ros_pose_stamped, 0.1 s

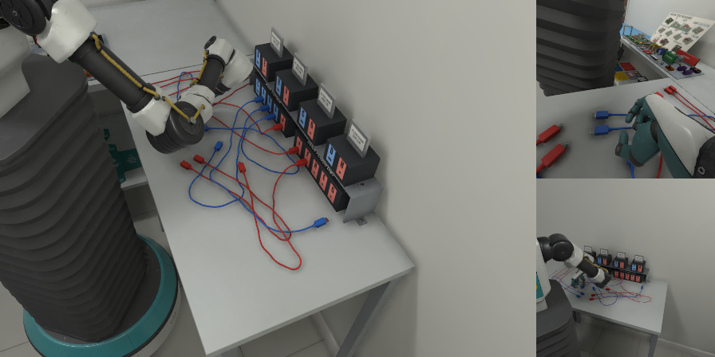R 271 -312 31, -40 6 -91, 7 100 3, 9, tips 18 30 106, 18 64 108, 7 44 74, -10 40 66, -21 39 59. Base. Camera -555 -718 825, 65 13 -75, 25 -97 6
pose: {position: {x: 0.2706, y: -0.3119, z: 0.0311}, orientation: {x: -0.033, y: -0.977, z: -0.024, w: 0.208}}
gripper: {position: 0.0086}
thumb: {thumb_x: 0.0176, thumb_y: 0.0302, thumb_z: 0.1064}
index: {index_x: 0.0176, index_y: 0.0642, index_z: 0.1083}
middle: {middle_x: 0.0066, middle_y: 0.0435, middle_z: 0.0745}
ring: {ring_x: -0.0097, ring_y: 0.0402, ring_z: 0.0657}
little: {little_x: -0.0213, little_y: 0.0389, little_z: 0.0593}
base: {forward: 0.0000, left: 0.0000, turn_left: 0.000}

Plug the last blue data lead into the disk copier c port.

pose: {position: {x: 0.2680, y: -0.3110, z: 0.0285}, orientation: {x: -0.034, y: -0.977, z: -0.023, w: 0.208}}
gripper: {position: 0.0088}
thumb: {thumb_x: 0.0175, thumb_y: 0.0304, thumb_z: 0.1064}
index: {index_x: 0.0176, index_y: 0.0640, index_z: 0.1084}
middle: {middle_x: 0.0066, middle_y: 0.0436, middle_z: 0.0746}
ring: {ring_x: -0.0097, ring_y: 0.0402, ring_z: 0.0658}
little: {little_x: -0.0209, little_y: 0.0391, little_z: 0.0591}
